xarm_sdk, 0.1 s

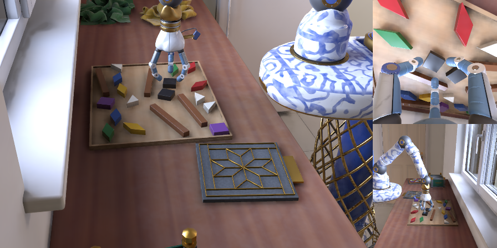R 450 -181 49, 0 0 -100, 21 98 0, 54, tips 0 -36 146, 30 18 146, -30 18 146. Base. Camera 640 1050 667, -17 -82 -54, -98 18 3
arm.set_servo_cartesian([450.0, -180.9, 48.8, -180.0, 0.2, 167.7])
arm.set_gripper_position(325)
arm.move_thumb(0.0, -35.7, 146.2)
arm.move_index(30.2, 17.5, 146.2)
arm.move_middle(-30.2, 17.5, 146.2)
base.move(0.0, 0.0, 0.0)

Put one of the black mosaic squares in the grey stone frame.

arm.set_servo_cartesian([450.1, -180.9, 35.6, -179.9, 0.3, 167.7])
arm.set_gripper_position(337)
arm.move_thumb(0.0, -36.7, 146.9)
arm.move_index(31.0, 18.4, 146.9)
arm.move_middle(-30.9, 18.4, 146.9)
base.move(0.1, 0.1, 0.0)
